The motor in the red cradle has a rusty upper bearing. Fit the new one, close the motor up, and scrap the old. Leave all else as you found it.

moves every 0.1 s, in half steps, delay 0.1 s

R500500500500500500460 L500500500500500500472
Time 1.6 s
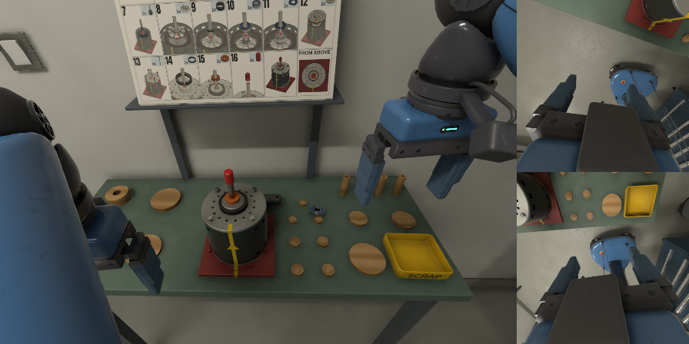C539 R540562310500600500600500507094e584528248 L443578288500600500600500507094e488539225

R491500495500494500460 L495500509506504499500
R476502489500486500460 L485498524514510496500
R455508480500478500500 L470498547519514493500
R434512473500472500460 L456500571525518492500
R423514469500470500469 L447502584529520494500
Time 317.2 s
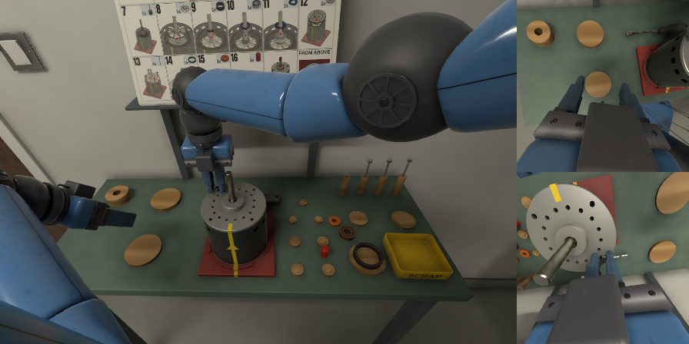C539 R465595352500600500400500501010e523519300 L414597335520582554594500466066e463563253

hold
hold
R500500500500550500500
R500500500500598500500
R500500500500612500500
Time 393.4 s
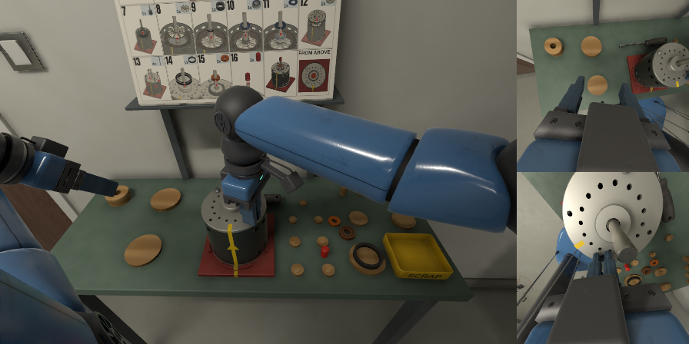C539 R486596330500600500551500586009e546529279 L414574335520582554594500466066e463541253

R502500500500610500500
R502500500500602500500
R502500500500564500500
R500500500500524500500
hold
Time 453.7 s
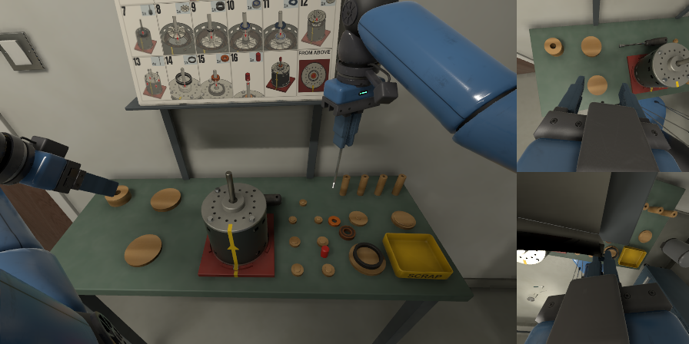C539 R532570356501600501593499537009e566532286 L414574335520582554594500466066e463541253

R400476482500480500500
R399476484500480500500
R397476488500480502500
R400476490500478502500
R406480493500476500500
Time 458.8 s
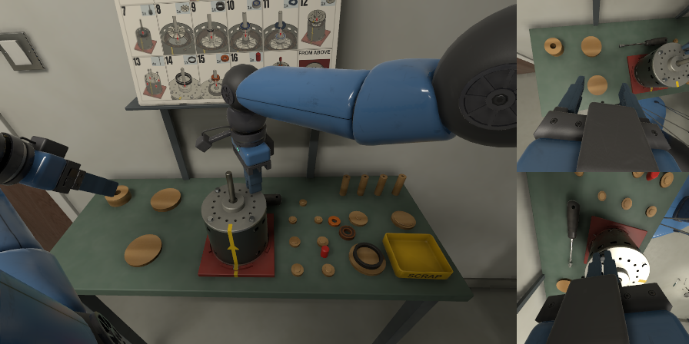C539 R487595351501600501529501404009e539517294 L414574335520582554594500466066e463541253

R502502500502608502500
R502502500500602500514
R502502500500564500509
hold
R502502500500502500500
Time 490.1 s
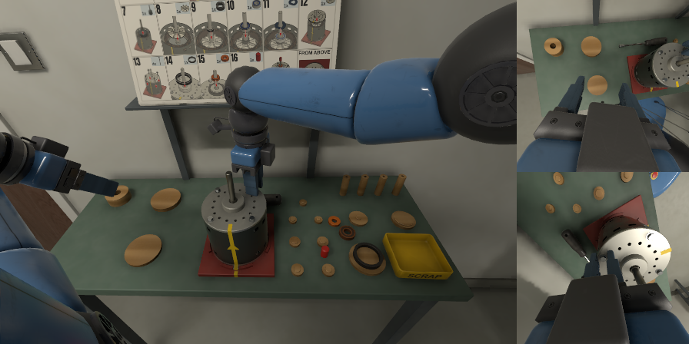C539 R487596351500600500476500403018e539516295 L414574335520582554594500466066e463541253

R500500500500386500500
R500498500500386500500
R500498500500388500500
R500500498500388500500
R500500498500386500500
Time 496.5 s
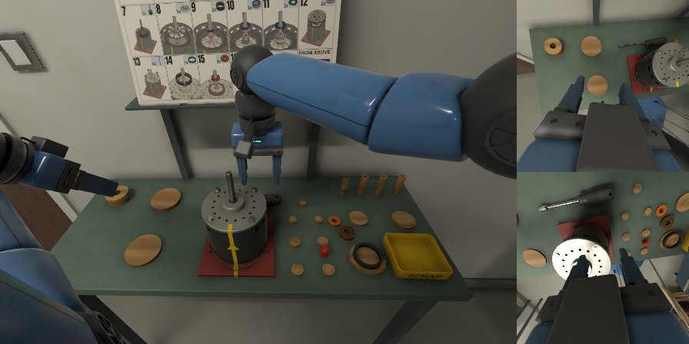C539 R492588349500600500600500500065e544522291 L414574335520582554594500466066e463541253

R590516463500454498500
R590528463500454498500
R588536465500456500500
R584540468500460500500
R583542470500462498500
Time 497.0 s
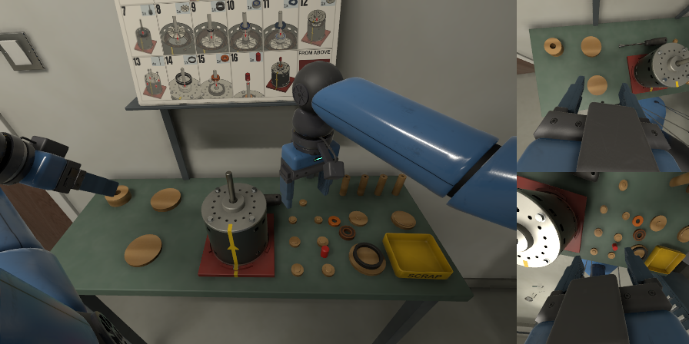C539 R516594340499600500591501542078e562535276 L414574335520582554594500466066e463541253

R583544470500462498500
R583546472500464498500
R581548472500466500500
R579554473500468500500
R573558475500468498500
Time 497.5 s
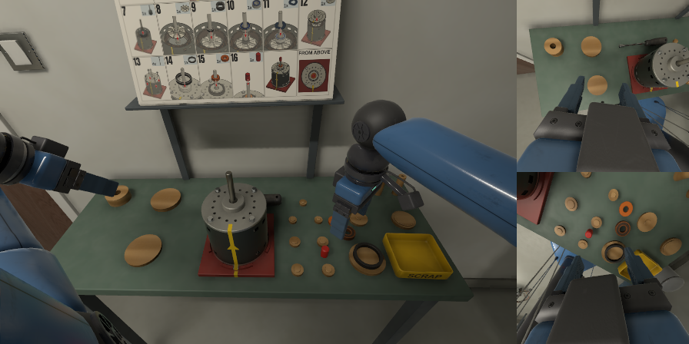C539 R539607332499600500571500571078e575541262 L414574335520582554594500466066e463541253

R560562481500470498500
R544564486500474500500
R523554493500484500500
R510538497
R502518500
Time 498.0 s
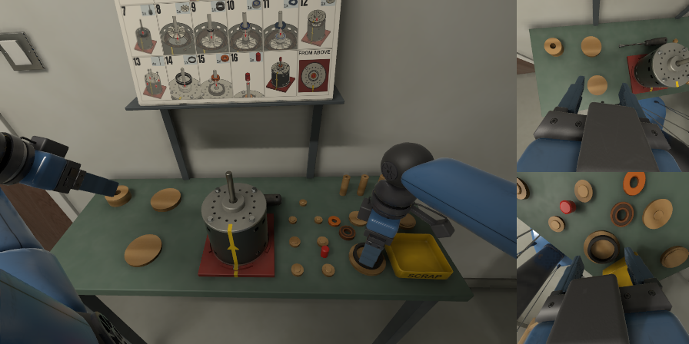C539 R551623328500600499553501585078e579542256 L414574335520582554594500466066e463541253

R500506498502500500500
hold
R500498500
hold
hold
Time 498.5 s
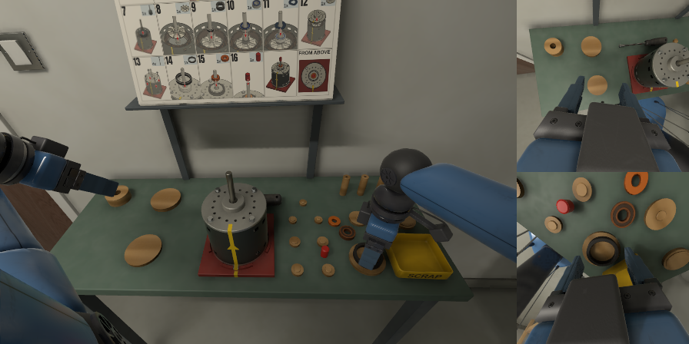C539 R551624328500600500553500585078e579542256 L414574335520582554594500466066e463541253

R500500500
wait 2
R500510498
R500520498
R500520500
R500516500
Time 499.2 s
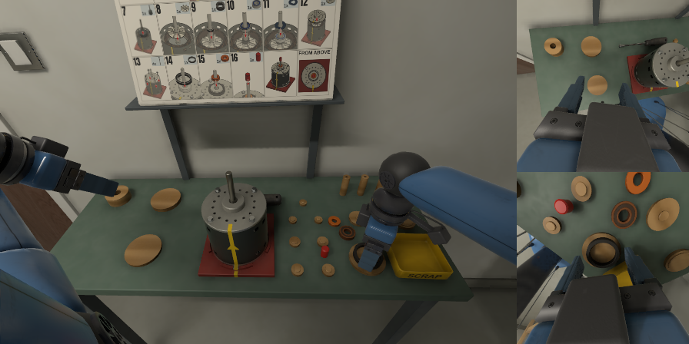C539 R551627327500600500553500585078e579542257 L414574335520582554594500466066e463541253

R500510500
hold
hold
R500498500500500500460
R502500500500500500460
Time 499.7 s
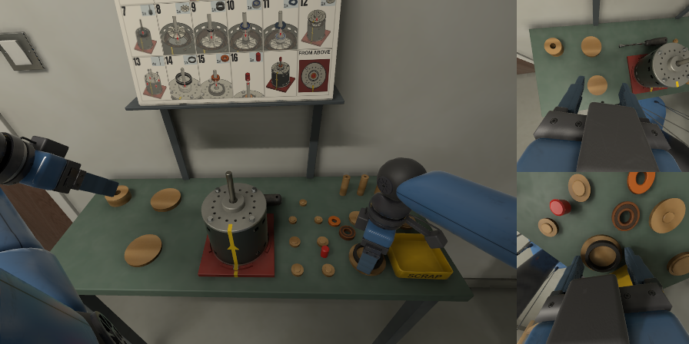C539 R551629328500600500553500585078e579542258 L414574335520582554594500466066e463541253

R500500500500500500460
R500500498500500500460
R500500500500500500490
R500500500500500500490
R500500500500500500490
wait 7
R500484500
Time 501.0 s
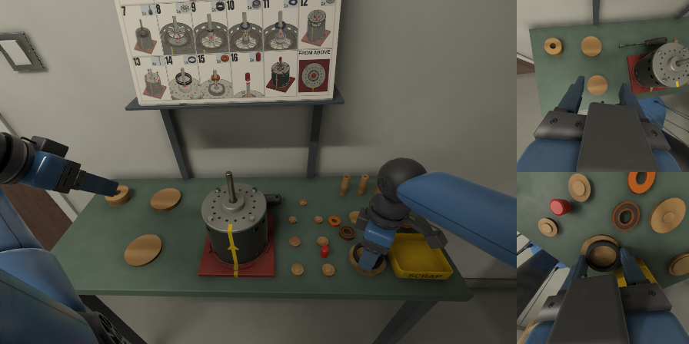C539 R551629328500600500553500585063e579542258 L414574335520582554594500466066e463541253

R500470500
R500466500
R500470498
R502482498
R500494500
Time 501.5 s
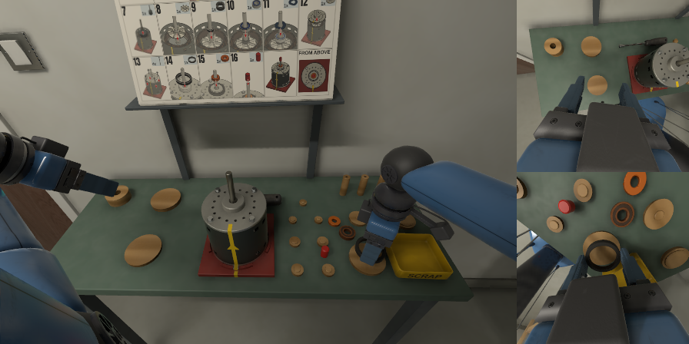C539 R551622328500600500553500585063e580542256 L414574335520582554594500466066e463541253

hold
hold
hold
R486482502500504500500
R468462504500510500500
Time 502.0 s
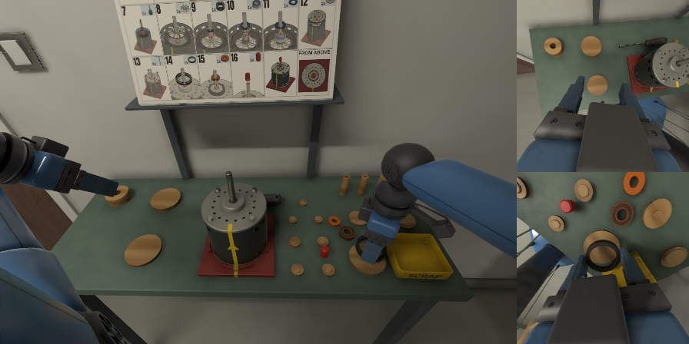C539 R551622328500600500553500585063e580542256 L414574335520582554594500466066e463541253

R449442509500514500500
R437428511498514500500
R429422512498514500500
R425424513498514500500
R425426513500512500500
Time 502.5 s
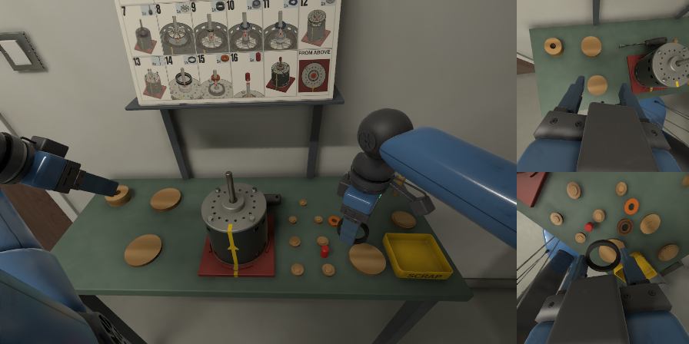C539 R537605330500600500563500578063e576541260 L414574335520582554594500466066e463541253

R425426515500512500500
R423428515498512500500
R421430513498512500500
R417434514500512502500
R415436514500512502500
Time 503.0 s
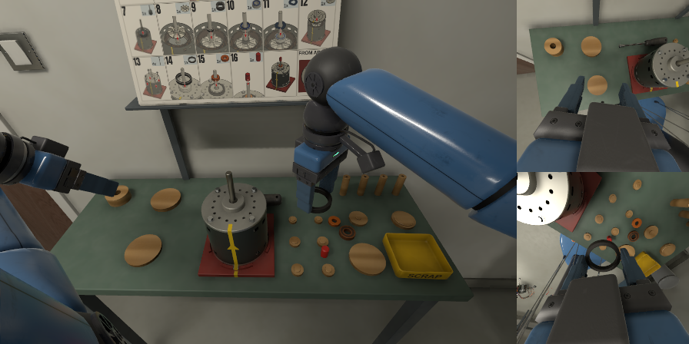C539 R515585334501600500572500569063e564537272 L414574335520582554594500466066e463541253

R415438516500510500500
R413442516500510500500
R407446517500512500500
R407456515500512500500
R419476513500510502500
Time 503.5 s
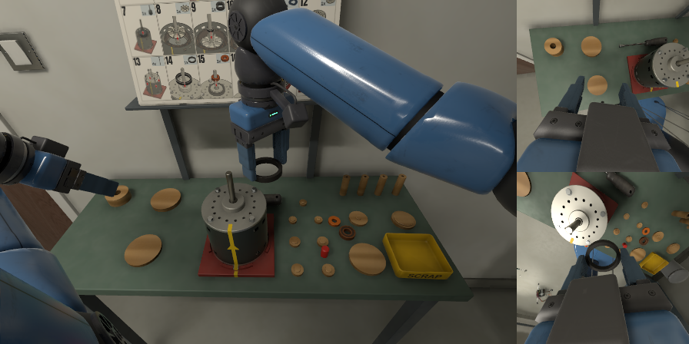C539 R491569338501600500579500561063e546527284 L414574335520582554594500466066e463541253

R435500511500510502500
R461526508500508502500
R482548505
R496564501
R502568500
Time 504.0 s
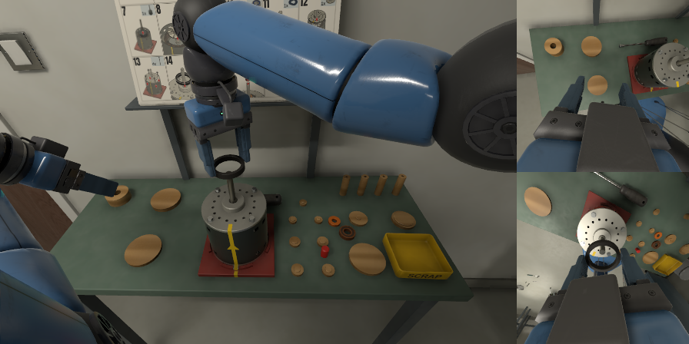C539 R476571341500600499584500555063e536518289 L414574335520582554594500466066e463541253

R502562500
R500548500
R500526500
R500508500
hold
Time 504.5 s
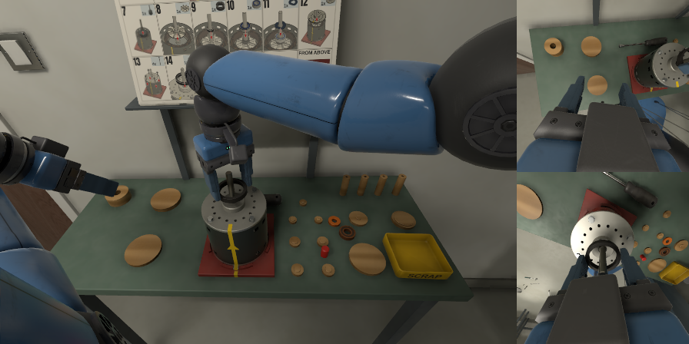C539 R476586341500600500584500555063e536518289 L414574335520582554594500466066e463541253

hold
hold
hold
hold
R502512498
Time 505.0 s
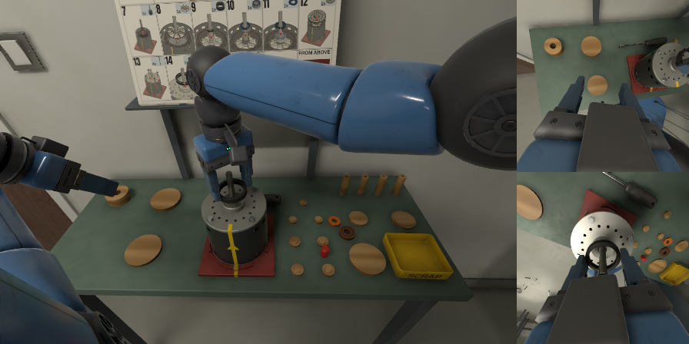C539 R476586341500600500584500555063e536518289 L414574335520582554594500466066e463541253

R502524498
R502524500
R500518500
R500516500
R500514500
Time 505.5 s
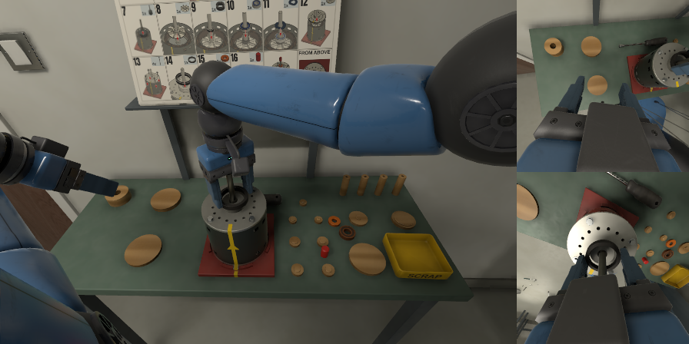C539 R476591341500600500584500555063e535517289 L414574335520582554594500466066e463541253

hold
hold
hold
R502504498
R500510498
R500514500
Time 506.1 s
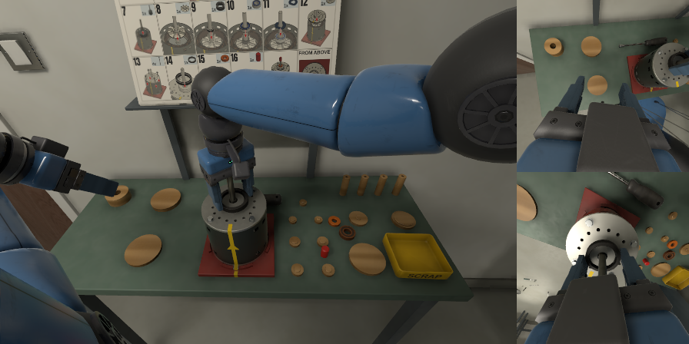C539 R476593341500600500584500555063e535517290 L414574335520582554594500466066e463541253

R502512500
R502510500
R502514500
R504516497
hold
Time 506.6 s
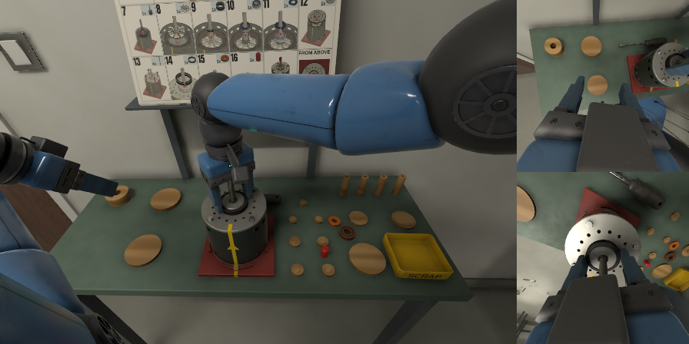C539 R475595341500600500584500555063e534515291 L414574335520582554594500466066e463541253

hold
R504510497
R504504497
R504500497
R504498497
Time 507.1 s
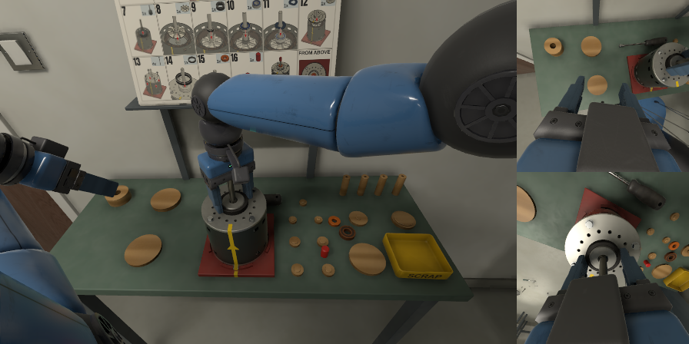C539 R475595341500600501584500555063e534516290 L414574335520582554594500466066e463541253

hold
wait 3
R502500500500500500516
hold
hold
R504502499
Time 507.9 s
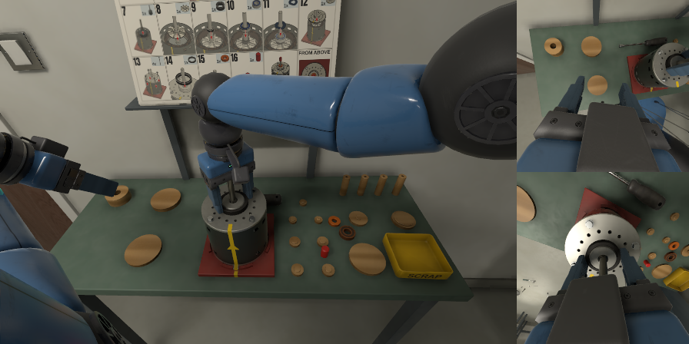C539 R475595341500600501584500555063e534516290 L414574335520582554594500466066e463541253

hold
hold
hold
R498498498
hold
hold
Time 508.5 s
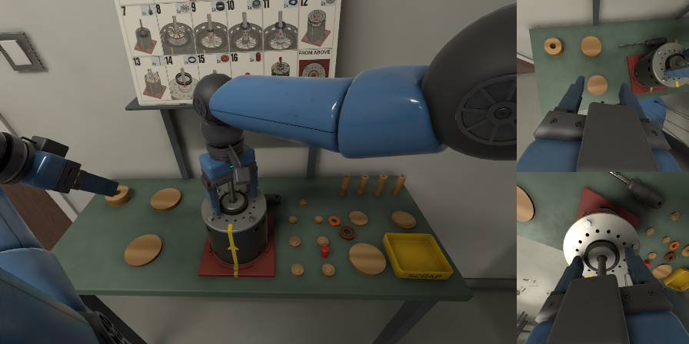C539 R476595341500600500584500555079e534516290 L414574335520582554594500466066e463541253

hold
R502480500
R502460500500500500468
R511446494
R525442488500498498500
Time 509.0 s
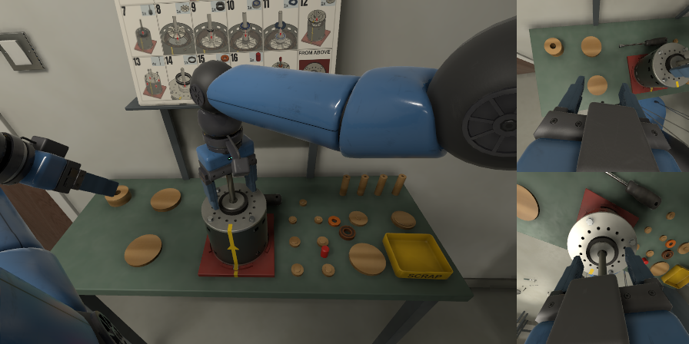C539 R476589341500600500584500555079e536518289 L414574335520582554594500466066e463541253

R546454483500496500500
R568472480498494500500
R587496486498494498500
R594514495500494498500
R594530505500494498500
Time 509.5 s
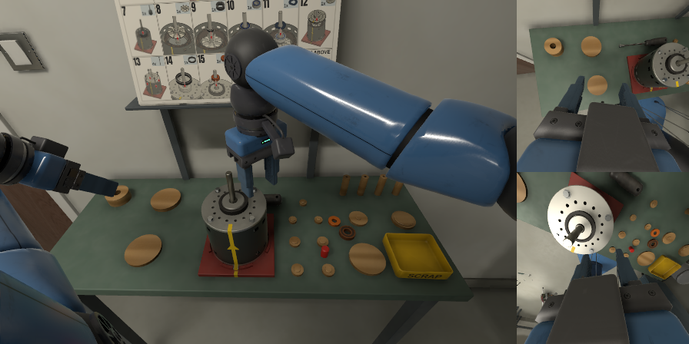C539 R493581337500600500581500558047e548529282 L414574335520582554594500466066e463541253

R591540513500494500500
R586546520500494500500
R580548525500494498500
R577552530500494498500
R573554534500496500500
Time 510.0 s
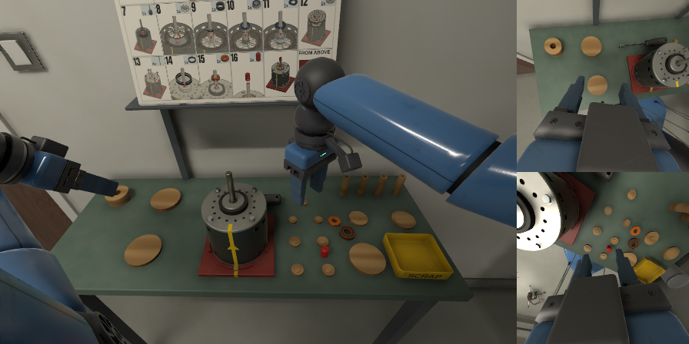C539 R517593342500600500577500563047e562535276 L414574335520582554594500466066e463541253

R570558535500496500500
R566562537500494500500
R558568538502494500500
R549572533502496498500
R534576526
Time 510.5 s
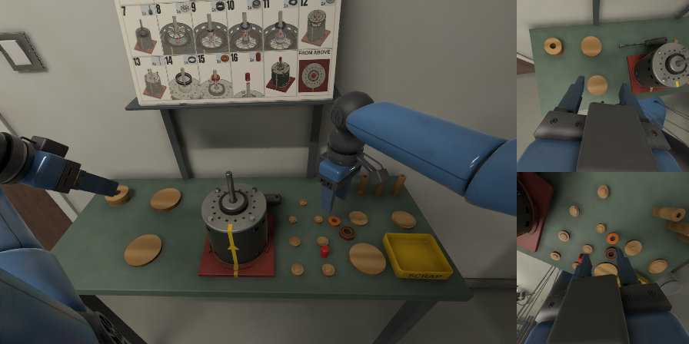C539 R535611352500600500574501567047e567535280 L414574335520582554594500466066e463541253

R519576518502498500500
R507558509
R502538502
R500518498
R500504498
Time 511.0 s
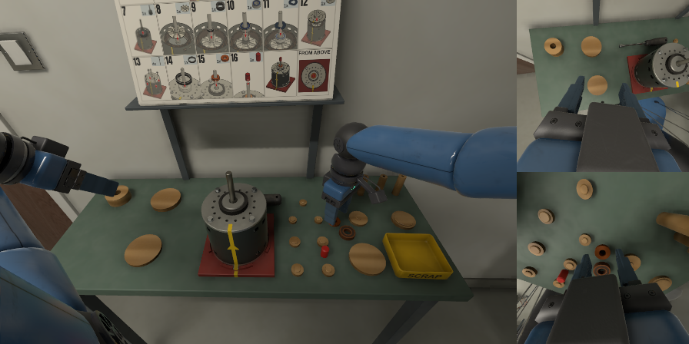C539 R539627355500600500573500568047e566530290 L414574335520582554594500466066e463541253

hold
hold
hold
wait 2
R500512500
R500522500
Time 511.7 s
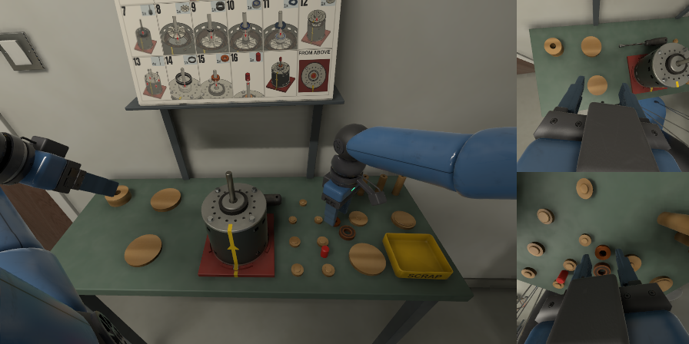C539 R539628355500600500574500568047e566530290 L414574335520582554594500466066e463541253

R500524500
R502520500
R500510500500498500500
hold
hold
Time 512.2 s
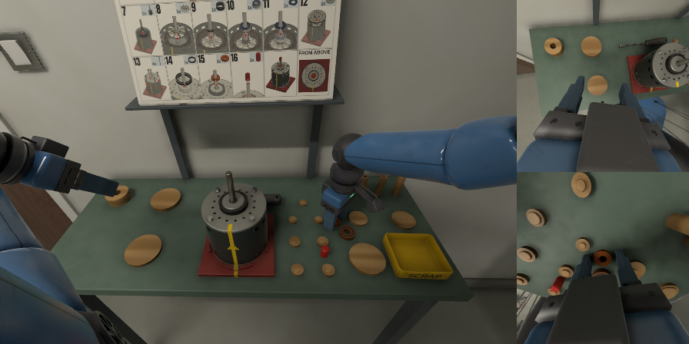C539 R539633355500600500573500568047e564527295 L414574335520582554594500466066e463541253

R500500500500500500460
R500500500500500500460
R500500500500500500460
R502500498
R502498500500500500460
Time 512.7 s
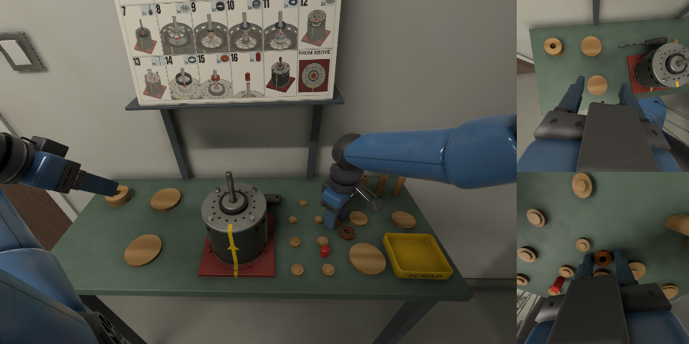C539 R539633355500600500573500568034e563527295 L414574335520582554594500466066e463541253

hold
hold
R498500500
hold
hold
hold
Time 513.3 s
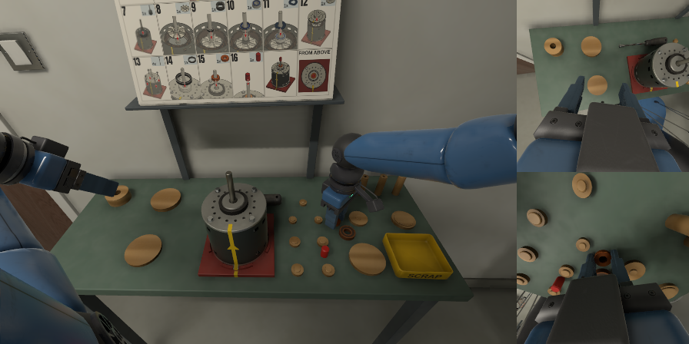C539 R539633355500600500573500568030e563527295 L414574335520582554594500466066e463541253

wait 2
R502486500
R502470500
R500464498
R500468498
R500482500
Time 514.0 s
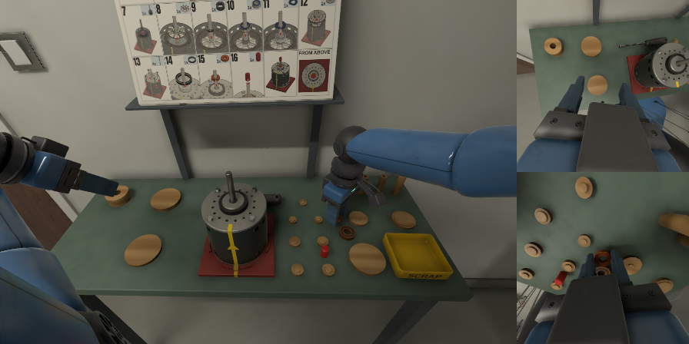C539 R539628355500600500573500568030e566530290 L414574335520582554594500466066e463541253

R500494500
hold
hold
hold
hold
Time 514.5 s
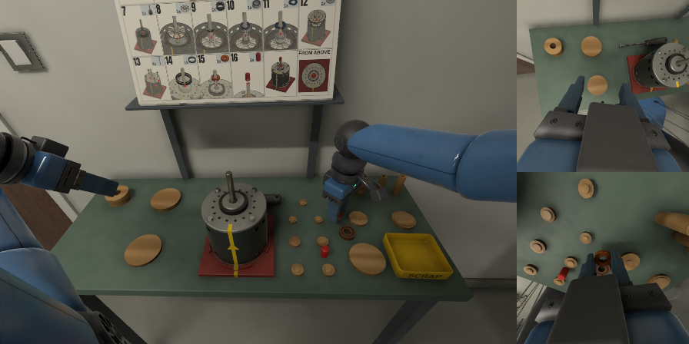C539 R539625355500600500573500568030e566531288 L414574335520582554594500466066e463541253

R489482495500502500500
R475462491500504500500
R460442489500506500500
R450426487500506500500
R443420486498506500500
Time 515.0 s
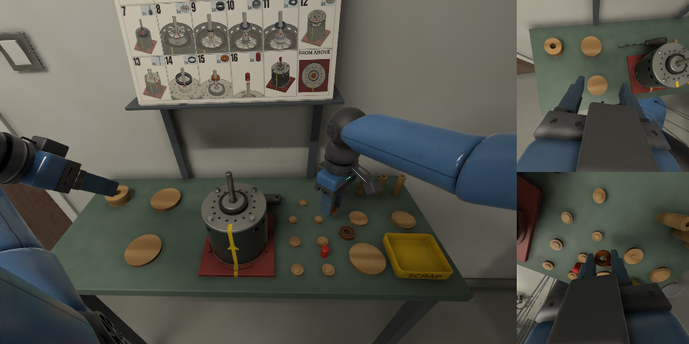C539 R532615353500600501575500566030e566533285 L414574335520582554594500466066e463541253

R441420486498504500500
R440418488500504500500
R438420489500504500500
R436420487498504500500
R436422487498506500500
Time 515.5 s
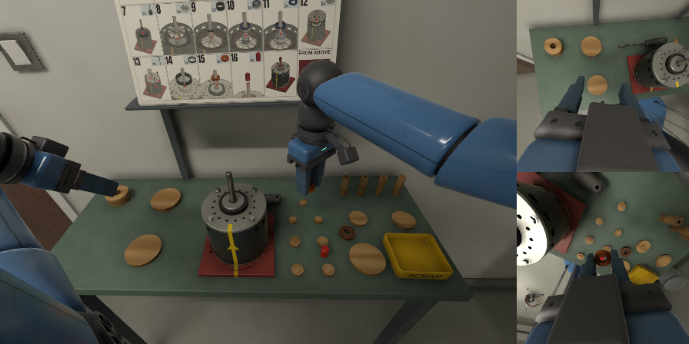C539 R516593350500600501578499563030e561533282 L414574335520582554594500466066e463541253

R434426487
R430428488500504500500
R427430486500506500500
R425434484
R419442483498504500500
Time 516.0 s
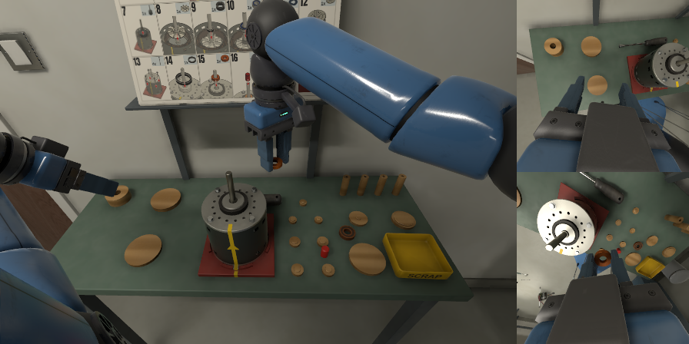C539 R496572346500600501581499559030e550527286 L414574335520582554594500466066e463541253

R417450482498506500500
R425472482500506502500
R439496486500504502500
R464516491
R485526496500502500500
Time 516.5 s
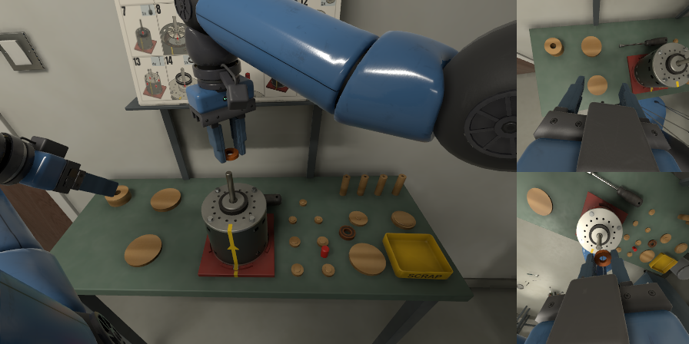C539 R478564342500600500583500555030e536518289 L414574335520582554594500466066e463541253

R496520499
hold
hold
hold
R500500500
hold
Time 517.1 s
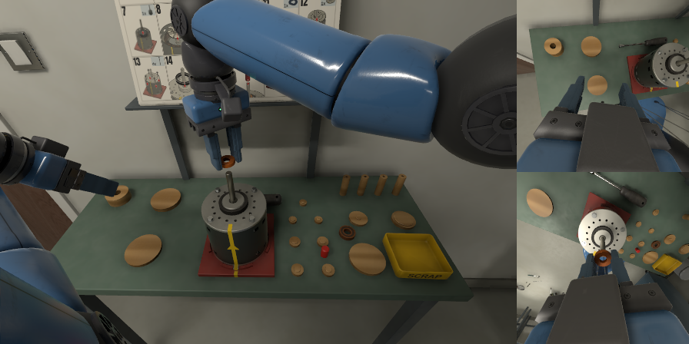C539 R475568341500600500584500554030e535517289 L414574335520582554594500466066e463541253

hold
R502512500
R502524498
R502526498
R500520498
R500518498
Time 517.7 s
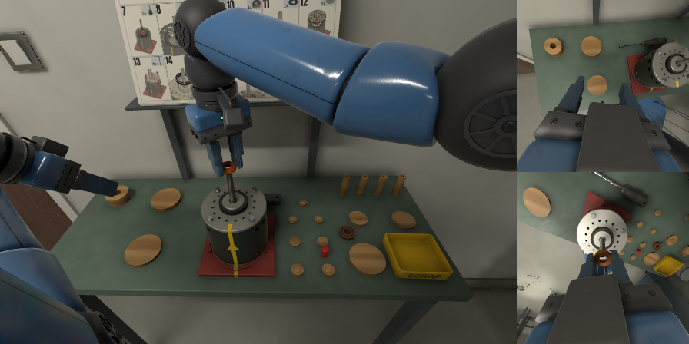C539 R476572341500600500584500554030e536518289 L414574335520582554594500466066e463541253

R500514500
R500508500
hold
hold
hold
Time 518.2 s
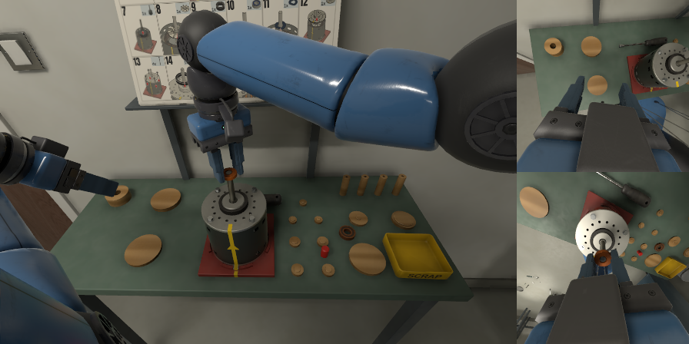C539 R476576341500600500584500554030e536518289 L414574335520582554594500466066e463541253

R500516500
R500534500
R500546500
R500550500
R502550500
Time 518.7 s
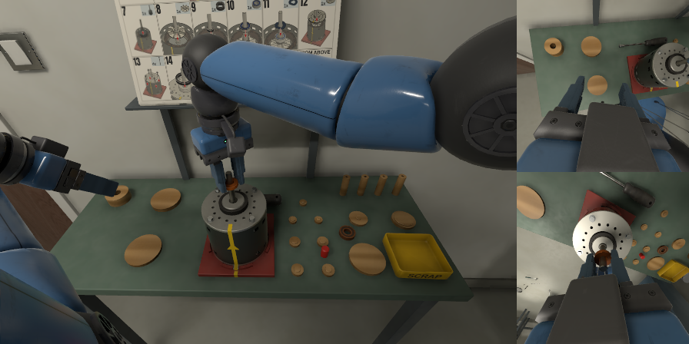C539 R475582341500600500584500554030e535517289 L414574335520582554594500466066e463541253

R502544500
R500532500
R500520500
R500514500
R502516498
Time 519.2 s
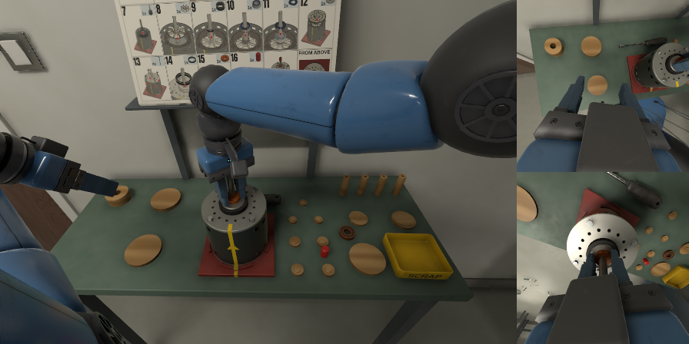C539 R475592341500600500584500554030e534516290 L414574335520582554594500466066e463541253

R502518498
hold
hold
R502510498
R502504498
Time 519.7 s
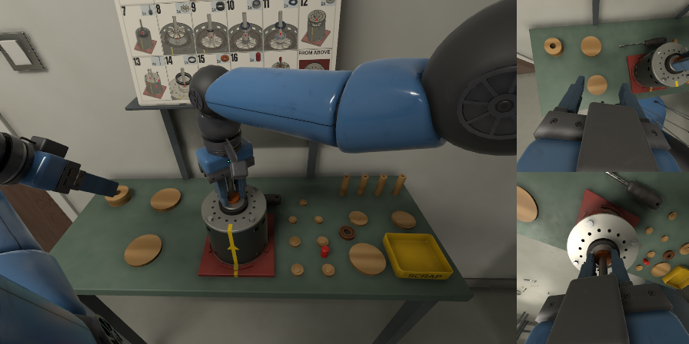C539 R475592341500600500584500554030e534515290 L414574335520582554594500466066e463541253

R502500498
R502498498
hold
hold
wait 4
R500496500
